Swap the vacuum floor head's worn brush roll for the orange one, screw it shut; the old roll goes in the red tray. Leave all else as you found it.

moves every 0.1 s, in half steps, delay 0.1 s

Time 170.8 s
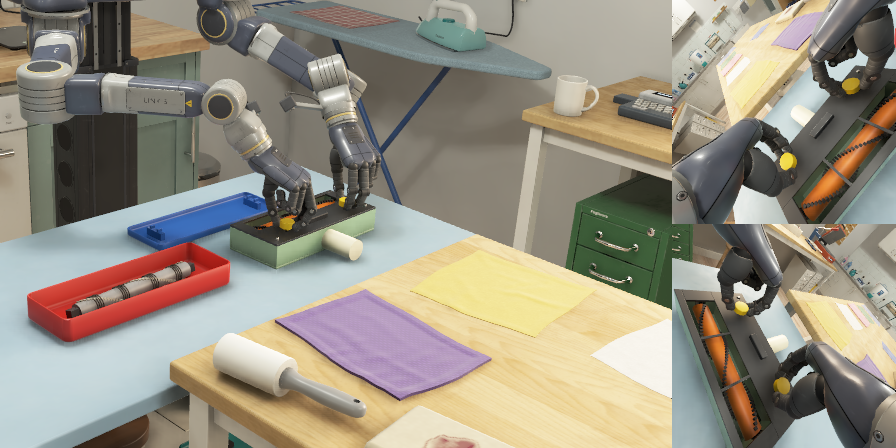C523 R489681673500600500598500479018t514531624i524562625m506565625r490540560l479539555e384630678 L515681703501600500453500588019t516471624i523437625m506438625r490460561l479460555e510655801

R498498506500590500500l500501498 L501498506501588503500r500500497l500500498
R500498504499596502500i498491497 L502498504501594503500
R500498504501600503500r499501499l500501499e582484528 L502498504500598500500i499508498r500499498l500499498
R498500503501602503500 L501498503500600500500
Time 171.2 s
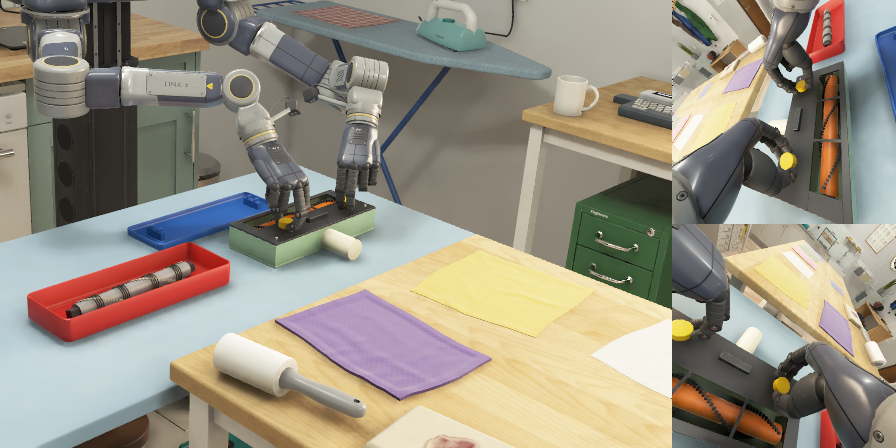C523 R489681674501600500564500424018t515531624i525562626m506565625r490541557l479540552e393628680 L515681703500600501518499598018t516470624i524436625m506438625r491460558l479460553e510653801

R498498503499596502500 L501498503500594500500
R497498505499582502500r500501499l500501499e576498544 L500498504502580501500t498490497r499499499l500499499
R496498507501562503500t503512497i498492497m500493497 L500498504502560501500
R496498507501532503500t503513496i498491497r500502499 L498498506502532501500
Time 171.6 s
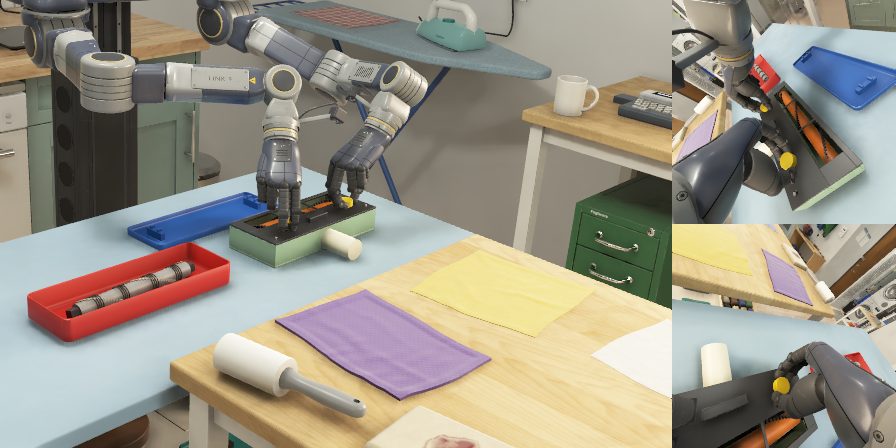C523 R489681674501600500501500400018t515531624i524562626m506565625r490542557l478541552e410627687 L516681703501600500576500565018t516470624i524436625m506438625r490459557l478459551e506643786

R495498504t502511497i498492498 L497498505t498490497r500498499
Rt502513496i498491497
Rt501514496m500493497
Rt501508498i499494498m500496498 Lt499494499i499505499m500504499
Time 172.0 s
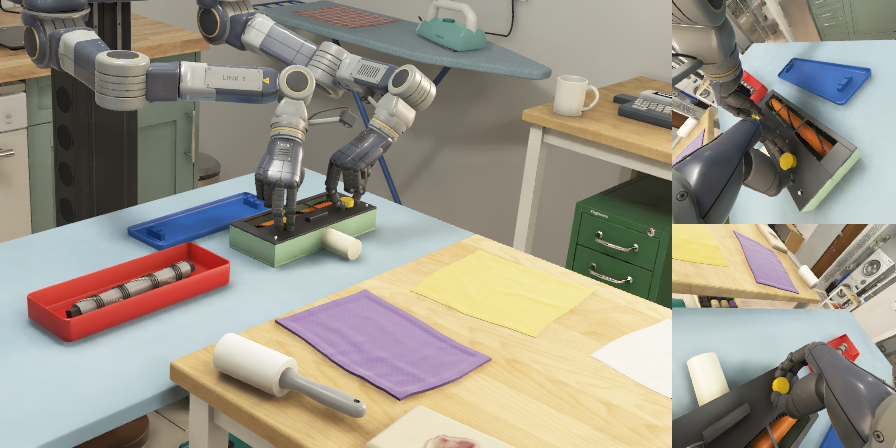C523 R489681674500600500487500401018t516530624i524563626m506564625r490543556l478542551e414627690 L516681703500600500584500554018t516470624i524436625m506438625r490457556l478458551e504639781

R498498503500498500500t500501500i500499500m500499500 L497498505500496500500t500499500i500501500m500501500r500501500
R498498503500492500500t500499500i500501500m500501500 L497498505500492500500t500501500i500499500m500499500
R498498503502482501500t500498500i500503500m500502500 L497498505503482499500t500502500i500497500m500497500
R498498503502466501500t500497500i500504500m500504500 L498500503503466499500t500503500i500496500m500496500e517520537
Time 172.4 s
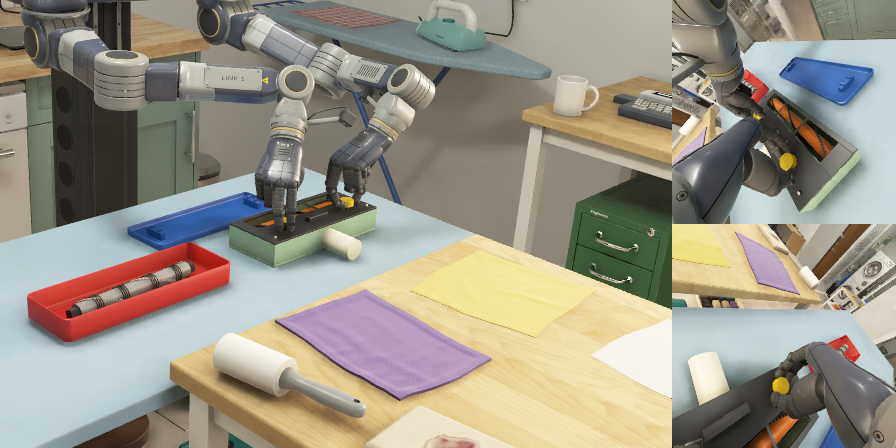C523 R489681674500600500490500401020t516529625i524564626m506565625r490543556l478542551e413627690 L516681703500600499583500556020t516472624i524436626m506437626r490458556l478458551e505640782

R497498501500444500500t500495500i500506500m500505500r500499501l500499501 L498500503500444500500t500504500i500496500
R497498501498424499500t499496500r500500503l500500503 L498498503500424500500t500502500
R497500501501410498500i500503500m500501500r500499505l500499504e420504461 L496498502500410500500t500502500m500497500r500501504l500501501
R497500501501406498500i499500500r500497505l501498506 L494498501498404499500i500499500l501502505
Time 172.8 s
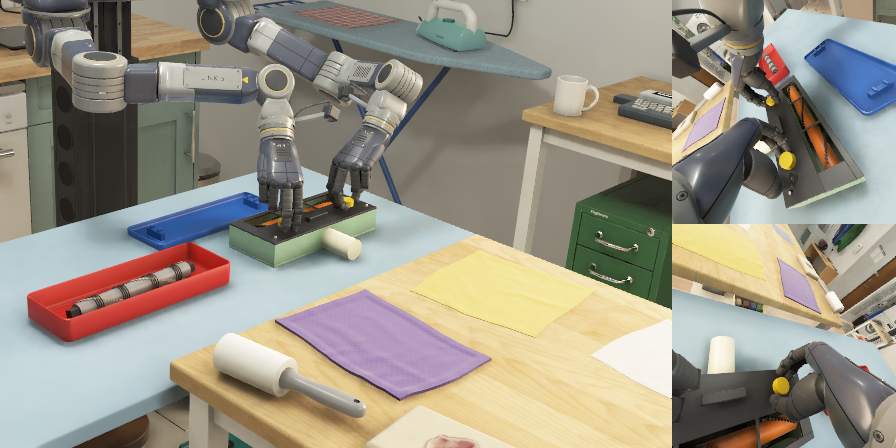C523 R489681674500600500529500404030t516525625i524570626m506570625r490543557l478542552e403627684 L516681704501600501555499584028t515475624i524431626m506433626r490458556l478458551e509648794

R496498500500406500500r500498506e428512476 L496498500497404501500r500501507l500502504
R497498501500408500500r500500503l501499502 L496496500497408501500r500501505l501502504
R500498500501414498500r500501503l500500502e459512490 L497498501499416502500r500501504l500501504
R500498500501420498500r500500502 L497498501499420502500m501500500r500500502l500501504
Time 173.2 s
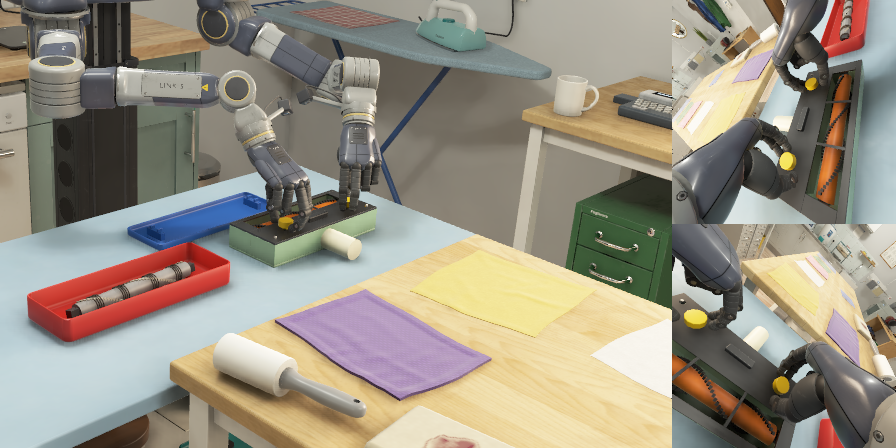C523 R488681674499600500584501446031t515524625i523570626m506570625r490541564l478540558e388629678 L516681704501600500487500599030t515476624i524430626m506431625r490459563l478460555e511654804

R498498499501422498500 L497500501500420500500r500500502l500500503
R497500501501422498500 L499500502500420500500r500500502e489488458
R497500501498420499500l501499501 L500498500500420500500
R497500501498414499500 L500498500500414500500
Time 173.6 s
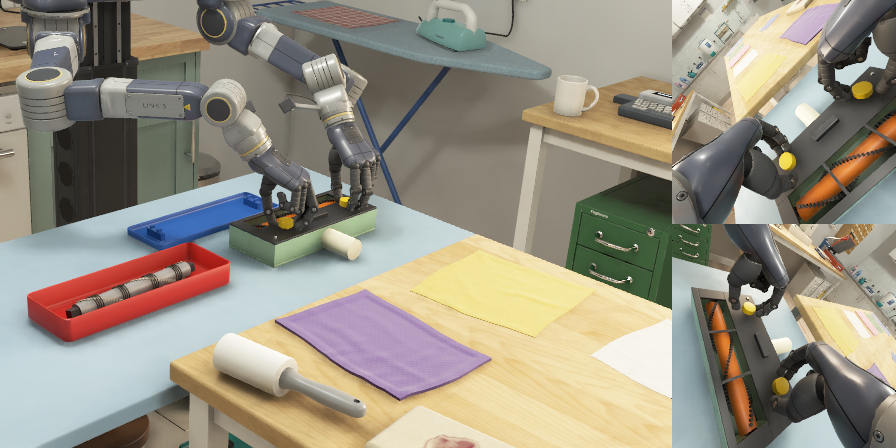C523 R488681674500600501600500502031t515524625i523570626m506570625r490541565l478540559e385635678 L515681704500600500434500575030t515476624i524430626m507431625r490460565l478461559e510653799

R499500502500410500500 L497498501500410500500
R499498502500414500500r500500501e589484531 L499498502500416500500e463478427
R501498503498424499500 L499498502500426500500
R498496503498452499500 L498498503501452498500
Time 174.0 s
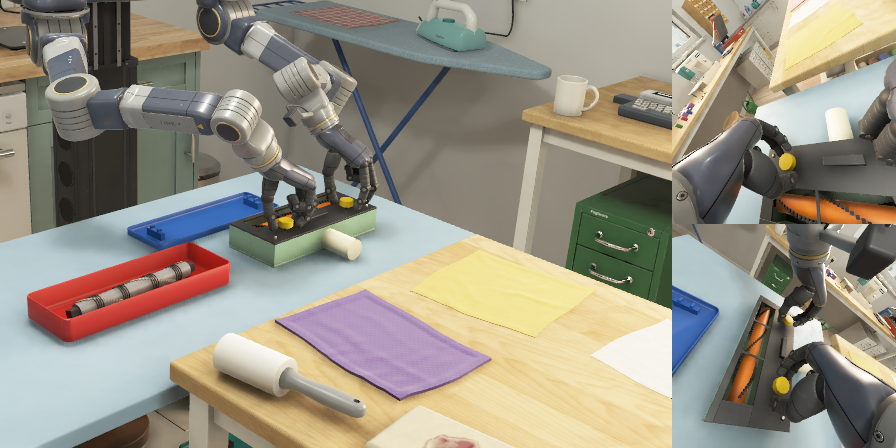C523 R488681674500600501579500562031t515524625i523570626m506570625r490541566l479539560e399637683 L515681703500600500402500520030t515476624i524430626m507431625r490460566l479461559e503650784

hold
L498498503500498500500
R497500501
hold
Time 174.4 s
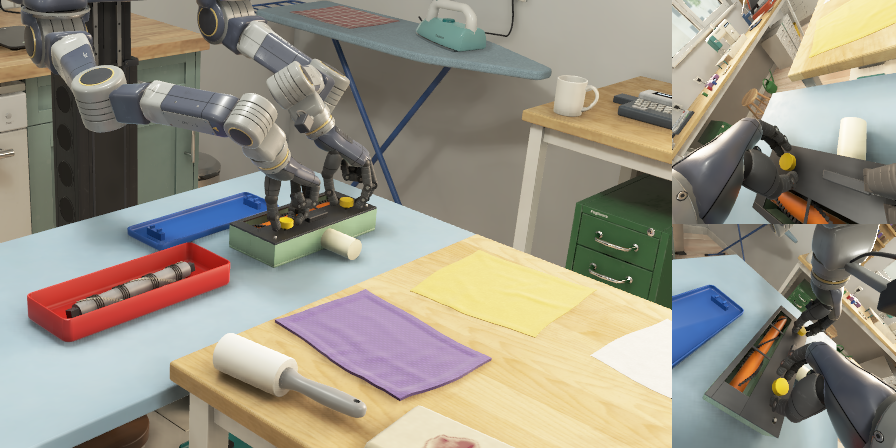C523 R488681674500600501564499577031t515524625i523570626m506570625r490541566l479539560e407635686 L515681704501600500400501499030t515476624i524430626m507431625r490460566l479461559e500648779

Rt500504500i500495500m500497500 Lt500497500i500504500m500504500
Rt500506500i500493500m500495500 Lt500495500i500506500m500505500
R499498502500502500500m500495500 L499498502500502500500m500506500
Rt500505500i500493500m500495500 L499498502500504500500t500496500i500506500m500506500
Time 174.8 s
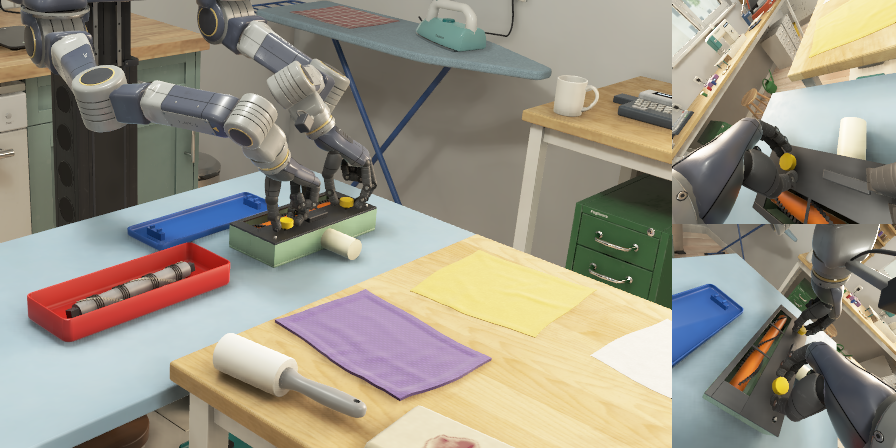C523 R488681674500600500564500577025t515527625i523566626m506568625r490541566l479539560e407635686 L515681704500600500400500499025t515474624i524433626m507434626r490460566l479461559e500648779

R498498503498504499500t500500499i500498499m500495500 Lt500501500i500506500m500501500
Rm500495500 L499500502500504500500t500499499i500502499m500502499
R497500501500504500500t500504499i500495499m500499500 L499500502500506500500t500492498i499503499m499504498r500500499l500500499
R497500501500508500500t500510498i499493498m500498498r500500498l500501499 L498500503500508500500t500488497i499503498m499505498r500500497l501500497
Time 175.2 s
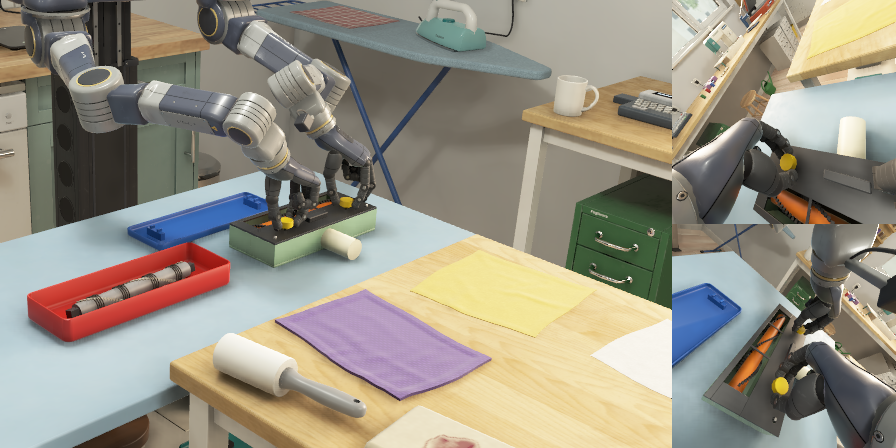C523 R489681674500600500566500575021t515527624i524563626m506563626r490541566l479539560e406635685 L516681704501600500400501502021t515473624i524438626m507436626r490460566l479461559e500648780

R496498502500516500500t501514497i499491498m500496497r500500497l501500497 L498498503500514500500i499504499
R496498502500534500500 L499498502500534500500i499505499r500500497
R499498502500556500500m500495498r500500497l501500497e440510476 L499498502500558500500r500500497l501499498e529510547
R498498503500576500500t503513497i498491498m499494498r500500497l501500497 L500498504500576500500l501500498
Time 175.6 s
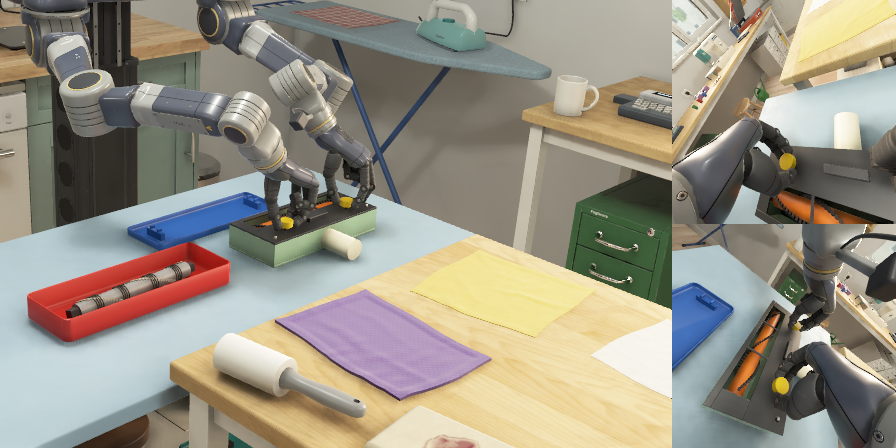C523 R488681674500600500576500565018t514530624i524562626m506563625r490540564l479539558e400637683 L515681704500600501401500516019t516471624i524437626m506437625r490460563l479461557e502649783

R498498503500586500500t503514496i498490497 L500500504500586500500i499505498r500500497l500500498
R498498503500586500500t503515496m499493498r500500497l500500498e449480484 L501500503500586500500t500489497i499506498m500505498r500500497l500500498e526512564
R498498503500582500500l500500498 L500498504499582502500t500488497i499507498m500506498l500500498
R498498503500580500500m500493497r500501497l500500498 L500498504499580502500t500486497i499508498m500507498r500499497l500499498
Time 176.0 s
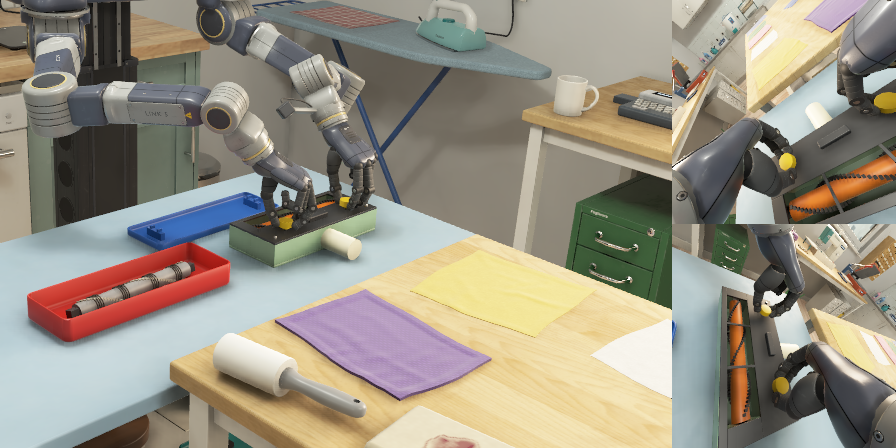C523 R488681674500600500599500511018t514530624i524562626m506563625r490540561l479539555e386635678 L515681704501600501428500570019t516471624i524437625m506437625r491460560l479461554e509652797

R498498503500580500500t504515496i498490497r500501497l500501498 L501498503500580500500e511500531
R498498503500580500500e524476503 L501500503500580500500m500507497l500499499e512488519
R498500506500584500500 L500500504502584501500r499499499l500499499
R498500506500590500500r499501499l500501499 L500500504501588503500
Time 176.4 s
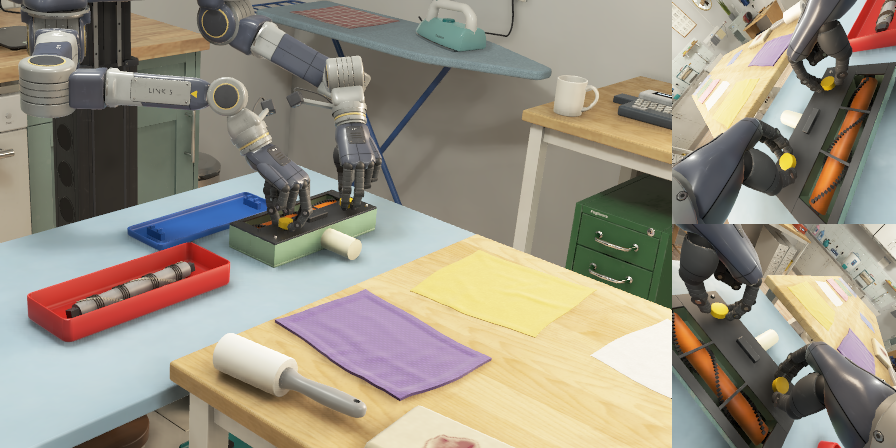C523 R488681674500600500589500454017t514530624i524562626m506563625r490541557l479540552e386628678 L515681704501600500480500598018t516470624i524437626m506437626r491459557l479460552e512652804

R498498506501594503500e577484525 L500500504501594503500
R498498506501596503500 L501500506500598500500t499488496r500498499l500499499
R498500506499596502500t504515496i498489496r500501499l500501499e592494542 L500500504500596500500
R497500505499584502500 L500500504500582500500
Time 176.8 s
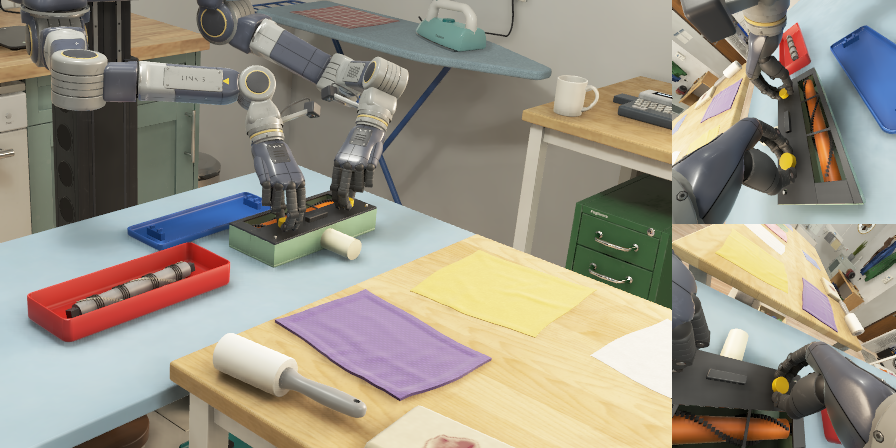C523 R488681674501600500539500408017t514530624i524562626m506563625r490542557l478541551e400626682 L516681704501600500548499588018t516470624i524436626m506437625r490458556l478459551e511648797

R497498505501570503500 L500500504502570501500
R498498506501548503500 L500498504502548501500
L498498503500522500500
R497498505500506500500
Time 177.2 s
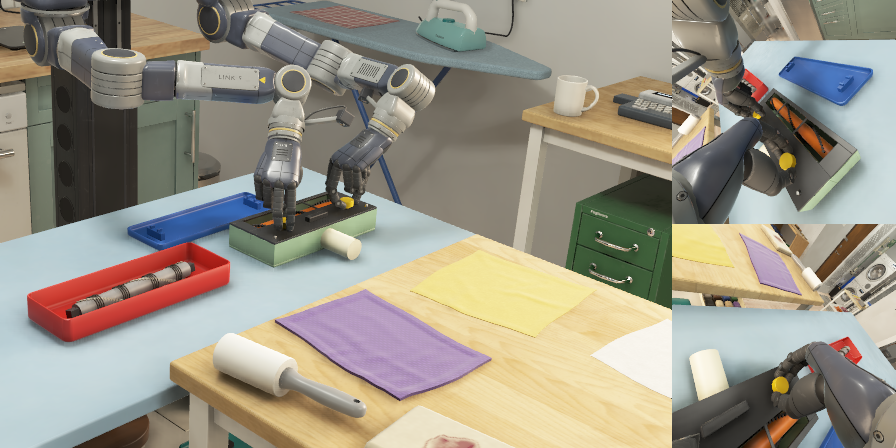C523 R488681674500600500489500401017t515530625i525562626m506563625r490543556l478542551e413626690 L516681704500600500585500553018t515470624i524437626m506437625r490457556l478458550e504638782

L498498506
hold
Rt503514496i497489497
R500498504502498501500t502507499i499495499m500497499 Lt500494499i499504499m500503499
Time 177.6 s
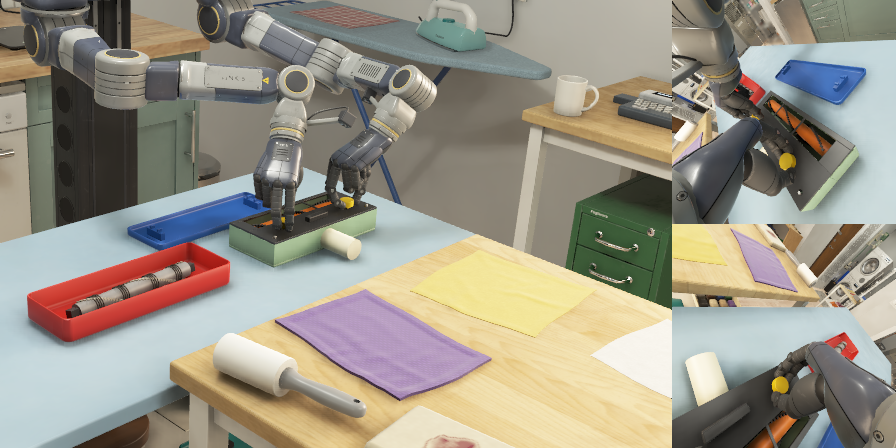C523 R488681674501600500486500401017t516530625i525563626m506563625r490543556l478542551e414626690 L516681704500600499586500551018t515470624i524437626m506437625r490457556l478458550e504637781

R500498504502496501500t499500500i501500500m500501500 L500498504503496499500t500501500i500499500m500499500
R500498504500488500500t500498500i500501500m500502500e494494494 L500498504503488499500t500502500i500498500m500498500
R498500503500478500500t500497500i500502500m500503500 L498500503500478500500t500503500i500497500m500498500
R499500502500460500500t500496500i499503500m500503500 L498500503500460500500t500504500i500497500m500497500
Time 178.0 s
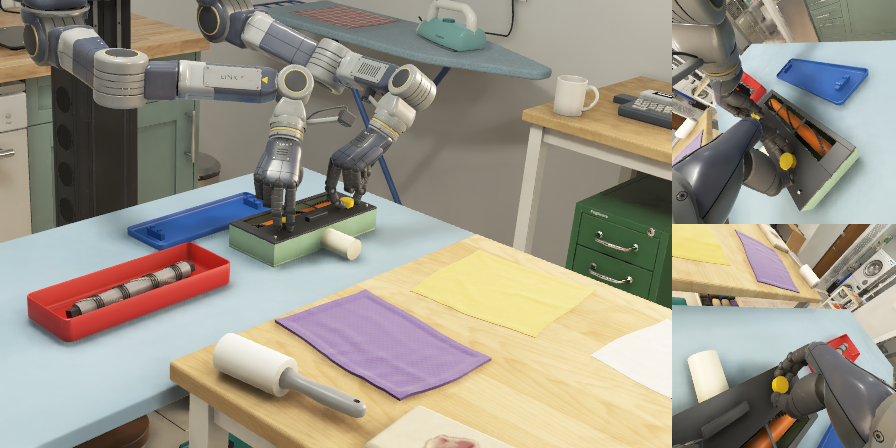C523 R488681674500600500490500400020t516529625i526565626m506565625r490543556l478542551e413626689 L516681704501600500584499554022t515471624i524435626m506435626r490457556l478458550e504638782

R499498502500440500500t500495500i499507499m500506500r500499502l500499502 L498498503500438500500i500495500m500496500r500502502l500501502e530542569
R499498502500422500500i499505499m500505500r500499504l500499503 L498498503500420500500t500503500r500501504l500501503
R497498501500410500500i499503499m500503500r500497505l501498506e422500462 L496498502500410500500i500498499r500502507l501502506
R496498500501406498500m500499500r500499506l500499504 L494498501498404499500r500501506l500501503
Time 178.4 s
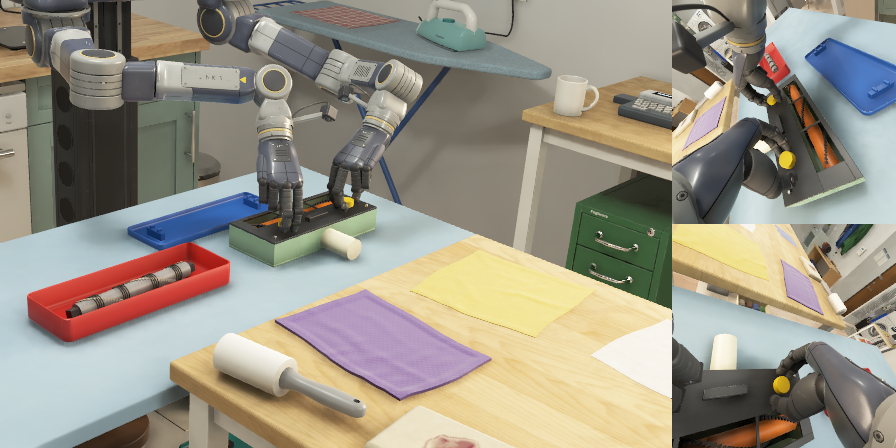C523 R489681675499600500532500405031t515524625i524570626m506570625r490542558l478541552e402626683 L516681704501600501553499584030t515475624i524430626m506431626r490458558l478459552e510647796

R496498500501406498500i500499500m500499500l500500502e428512476 L493498500498404499500r500500504e500534533
R498500499501410498500r500501503l500500502e446510485 L496498500497408501500r500500502l501501503
R499498497499416497500r500500502 L498498499499414502500r500500502
R499498497499420497500r500500502 L500498500499418502500l501501503
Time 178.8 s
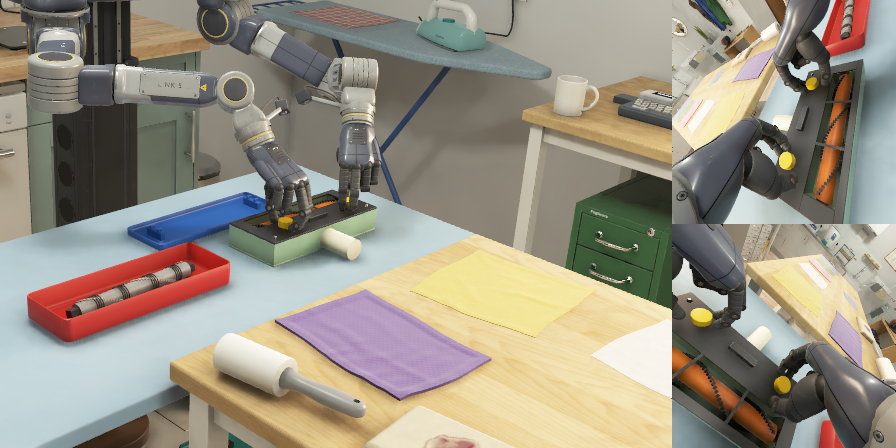C523 R488681675499600500586501448032t516524625i524570625m506570625r490541563l478540556e387627678 L516681704501600500486500599031t515476624i524430625m506430626r490459564l478460556e512653804

R498500499500422500500l501500502 L497500501500420500500r500500502l500500502
R498498499500422500500r500500501e517536506 L497498501500420500500
R499500502500418500500r500500501 L498498499500418500500r500501501
R499500502498414499500l500499501 L500500500500414500500
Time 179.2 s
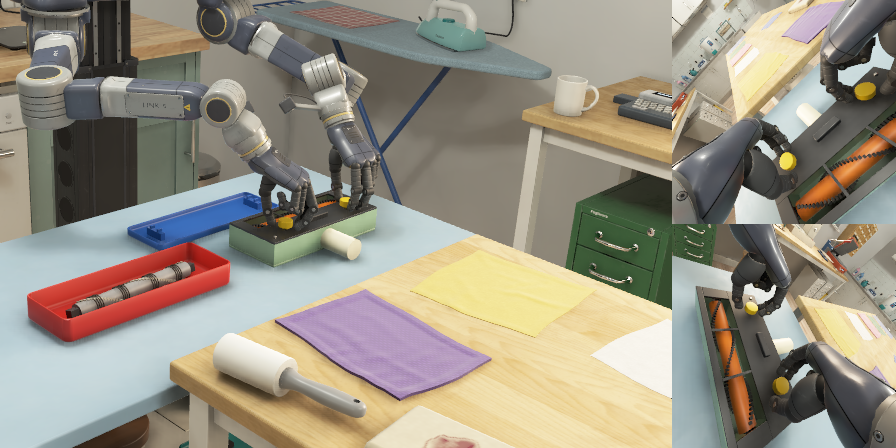C523 R488681674500600500600500505031t516523625i524570625m506570625r490540565l479540559e385634678 L515681704500600500432500574031t515476624i524430625m506430626r490459566l479461559e509653798

R499498502498412499500e572504522 L499498502500414500500e471474430
R499500502500418500500 L499498502501418498500
R499498502500428500500 L499498502501426498500
R498498503498456499500 L498498503500456500500
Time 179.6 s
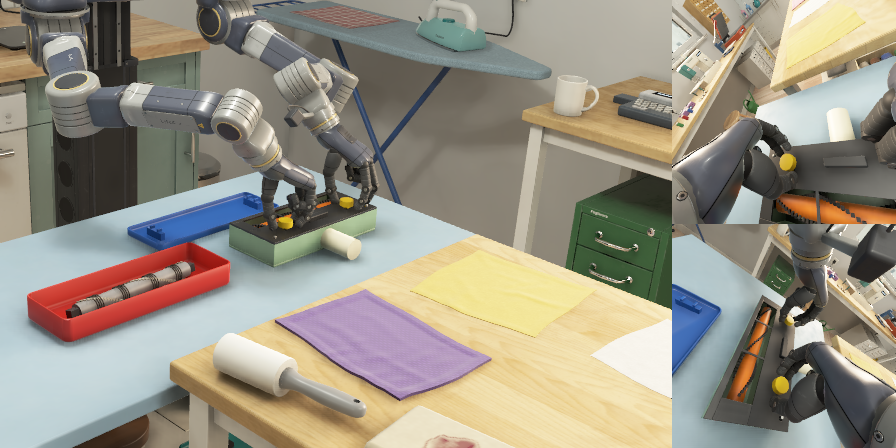C523 R488681674500600500578500563031t516523625i524570625m506570625r490540566l478539560e399636683 L516681704500600500402500519031t515476624i524430625m506430626r490460566l479461560e503649784

R498496503498484499500 L498498503500484500500
R496498502
hold
Rt499505500i500495500m500496500 L499498502500502500500t500497500i500503500m500505499
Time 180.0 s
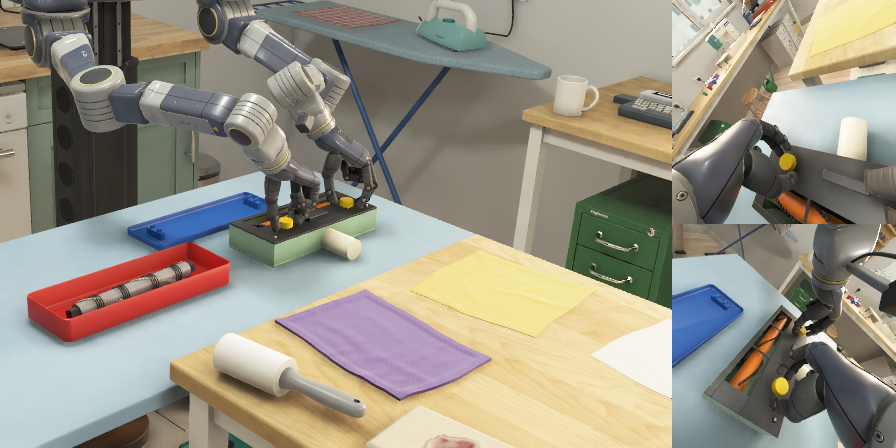C523 R488681674500600500564499577031t516523625i524570625m506570625r490540566l478539560e406635686 L515681704500600500400500499031t515476624i524430625m506430626r490460566l479461560e500648779

Rt499506500m500495500 Lt500496500i500504500
R498500503500502500500t500506500i500494500 L501498503500502500500t500496500m500505500
R500498504500504500500t500506500i500494500m500495500 L500498504500504500500t500496500i500504500m500504500
Rt500500499i500494500m500495500 Lt500501500i500504500m500504500
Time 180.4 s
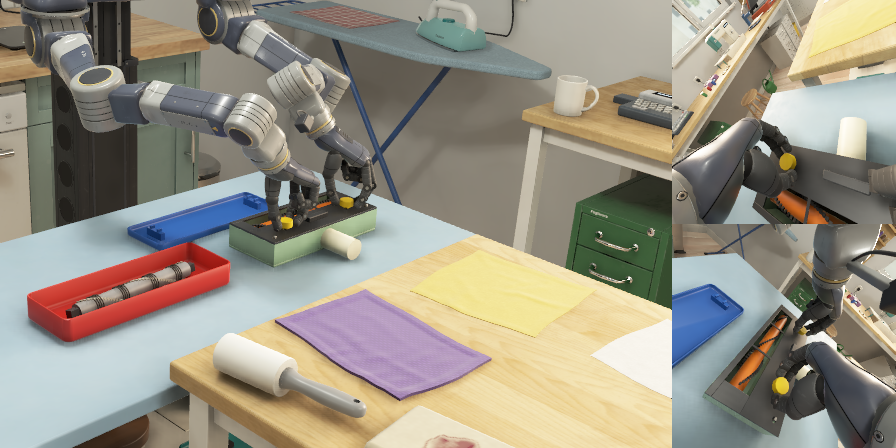C523 R488681674500600500564500577022t515528625i524565626m506566625r490540566l478539560e406635686 L515681704500600500400500500024t515473624i524433625m506435625r490460566l479461560e500648779

R498498503500504500500i500496500m500495500 L499500502500504500500i500504500m500505500
R498500503500506500500t501506498i499498499m500499499 L499498502500506500500i500504500m501500500
R497500501500508500500t501514497i499497498m500498498r500500498l501501498 L498498503500508500500t500495499i499500500m500501499e507496507
R497498501500516500500t502519496i499495498m500496498r500500497 L496500502500516500500t500490498i499502499m500503498r500499498l500500498e510498514
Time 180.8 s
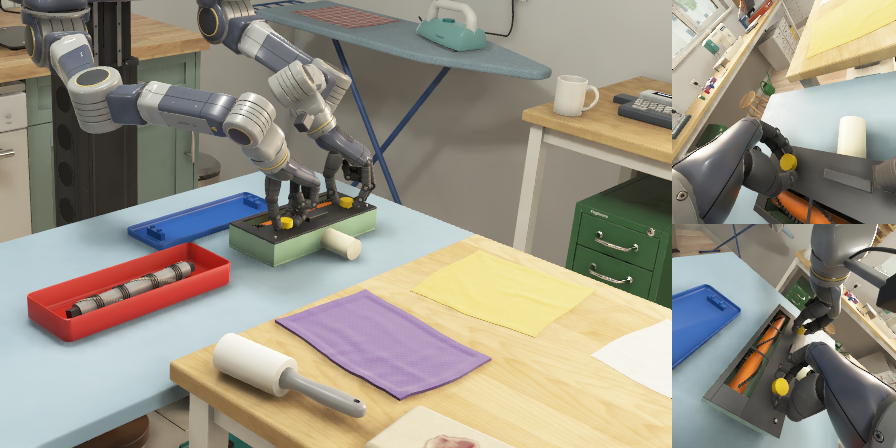C523 R489681674500600501567500574020t514527624i524561626m506562626r490540566l478539560e405635685 L516681704500600500400500503022t515474624i524437625m506438626r490460566l479461560e501648780

R498498503498536499500i499493498m500494498l501501497 L499498502500536500500r500500497l501500497
R500498504498558499500i498492498r500500497e436508474 L499500502500560500500t500491498i499505498m500505498r500500497
R500498504500576500500m500493497r500500497l500500498 L499500502499576502500r500500497l501499497
R500498504500586500500l500500498 L499498502499586502500r500500497e533512568
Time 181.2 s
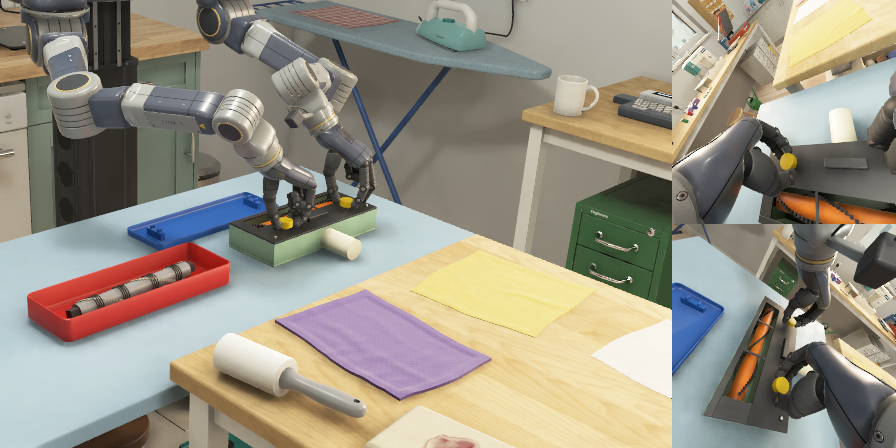C523 R488681674500600500584500554018t514530625i524562626m506563625r490540563l479540557e395637681 L515681704501600501404501530020t515471624i524436625m506437625r490460564l479461557e505649787

R500498504501586498500r500500497l500500498 L499498502500586500500r500500497l500500498
R500498504501580498500e473460490 L498500503500580500500r500500497l500500498
R498498506503576499500r500501497l500501498e493464496 L498500503500576500500t501491498l500500498
R498498506502578501500 L500498504500578500500t501490498m500505498r500499497l500499498
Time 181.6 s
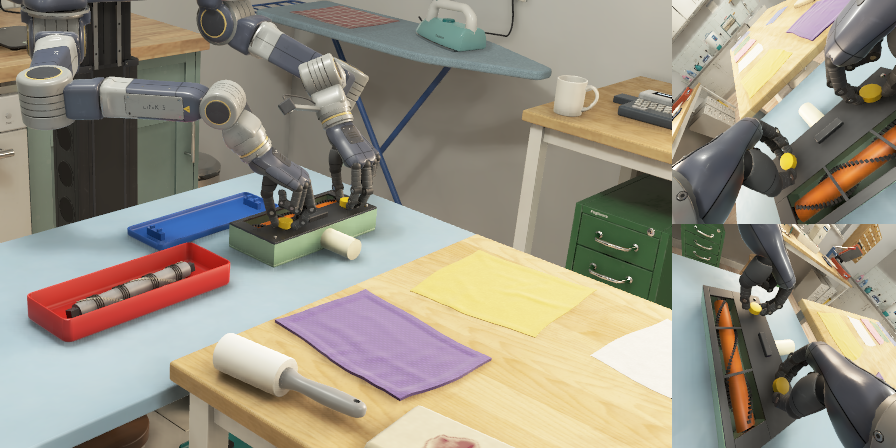C523 R488681674500600499600500495018t514530625i523562626m506563625r490540560l479540554e384632678 L516681704501600501440500580019t515471624i523436625m506437625r490460560l479460554e511652800

R498498506500580500500 L500500504500580500500t501489497i499506499m500506498l500499498e510492521
R498498506500584500500t504515495r500501498l500501498 L500500504499582502500t500488497i499507499m500507498
R498500506502588501500 L498500506500588500500i499507498r499499498
R500500504502594501500e577488525 L498500503500592500500i499508498l500499499
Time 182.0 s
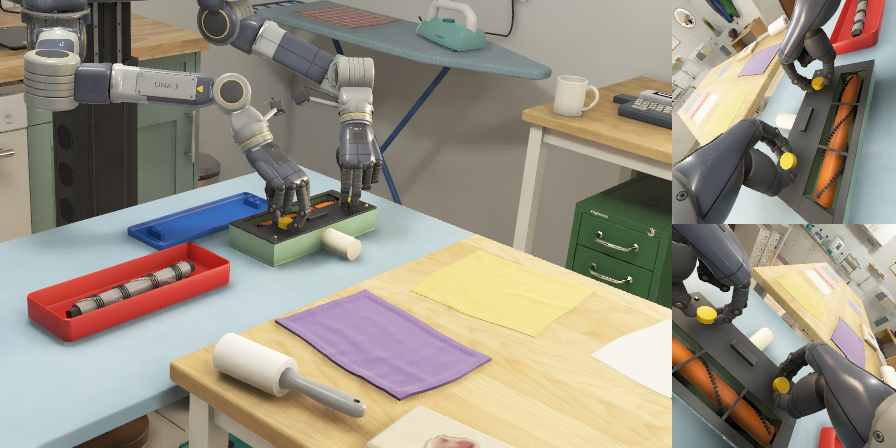C523 R488681675500600500580500440018t513531624i524563626m506564625r490541558l478541553e388625678 L516681704500600500495500600019t516470624i523436625m506437625r491459558l479459552e513651805

R498498503500598500500t504514496i499491497r499501499 L498500503502596501500
R497498505499596502500e592498542 L498500506502596501500
R497498505501586503500 L498500506500586500500r500498499
R498498506502574501500 L498500506501574498500
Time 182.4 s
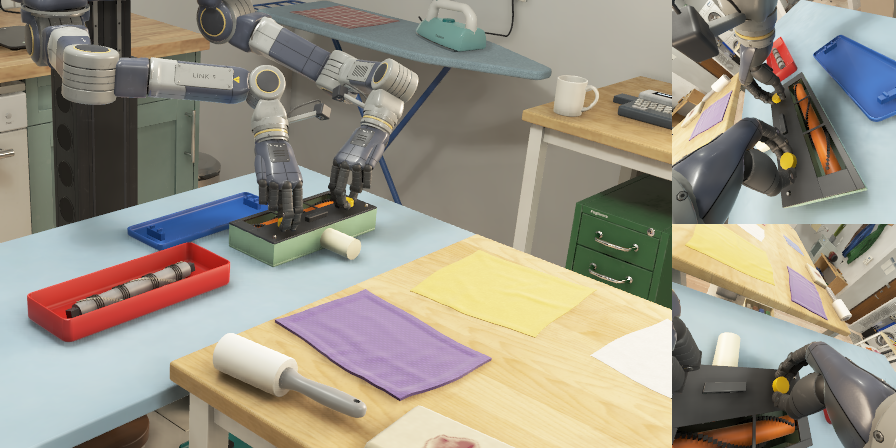C523 R488681675501600500523500403018t514530624i524563626m506564625r490542556l478542551e404623684 L516681704500600500561500580019t515470624i524436625m506437625r490458556l478458551e510645794

R496498507502548501500 L497498505501548498500
hold
hold
hold
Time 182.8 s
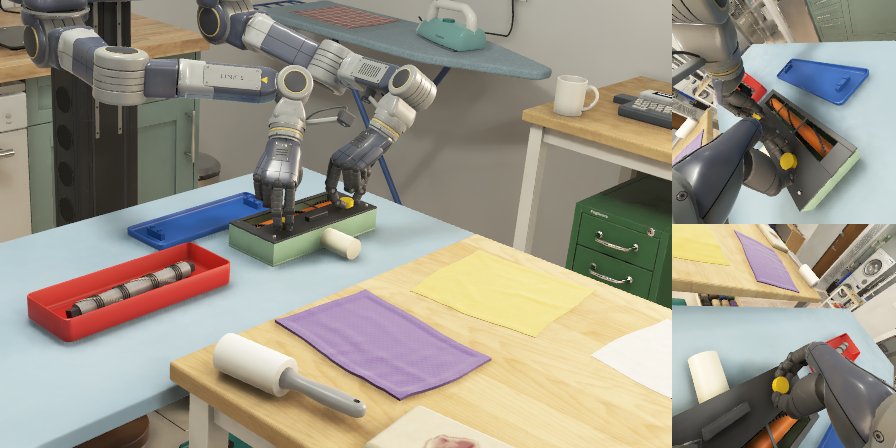C523 R488681675501600500487500401018t515530624i524563626m506564625r490542556l478542551e413625690 L516681704500600500585500553019t515470624i524436625m506437625r490457556l478458551e505638782

hold
hold
Rt502511497i499493498m499494498 L497498505500498500500t500491498i499505499m500505498
R499498502500496500500t501504499i500498499m500498499e502494501 L498498506500496500500t500497499i500502499m500502499
R499498502500486500500t500499500i500501500m500501500 L500500504500486500500t500501500i500499500m500499500
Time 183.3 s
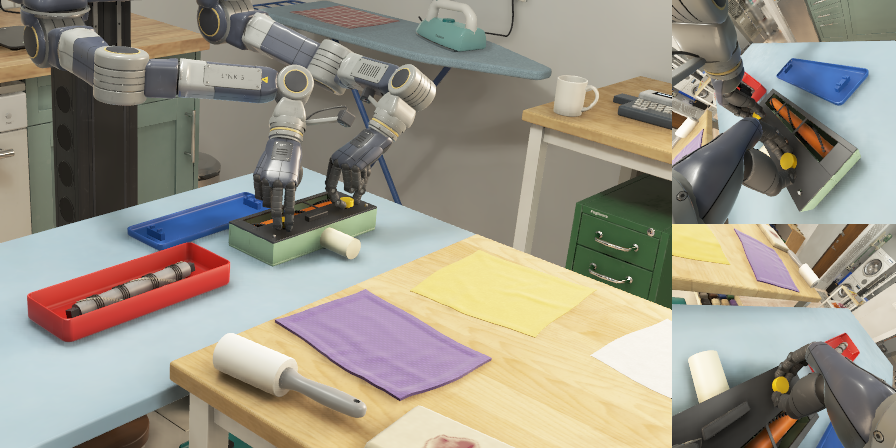C523 R488681675500600500488500401018t515530624i524563626m506564625r490542556l478542551e413625690 L516681704500600500584500554019t515471624i524436625m506437625r490457556l478458551e505638782

R498498503500472500500t500498500i500502500m501502500 L498500503500472500500t500502500i500498500m500498500
R499498502500450500500t500497500i500503500m500504500 L500500504500450500500t500503500i500496500m500497500e526532559
R499500502500428500500t500496500i500504500m500505500 L498500503500428500500t500504500i500495500m500496500
R499498502500414500500t500496500i499505500m500506500r500500503l501498502e422498462 L496498502498412499500m500494500r500502504l500502504
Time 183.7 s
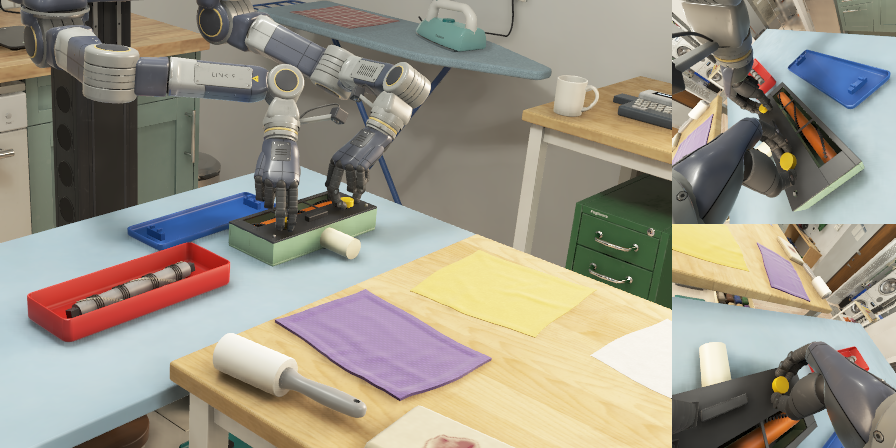C523 R488681675500600500510500400023t515528624i525565626m507566625r490542556l478542551e408623686 L516681704500600501571499571024t515473624i524433625m506435626r490457556l478458551e509643790

R497498501500406500500m500502500r500499504l500499503 L496498502498406499500m500496500l500501503
R496498500501406498500r500498507l501498506e423512472 L494498501500406500500m500498500r500502507l501502506e504526543
R496498500501408498500r500500504 L496496500499406502500r500500504l500500503e494524517
R497500501501412498500r500500504l500500503e452514486 L497498498497410501500r500500503l500500503
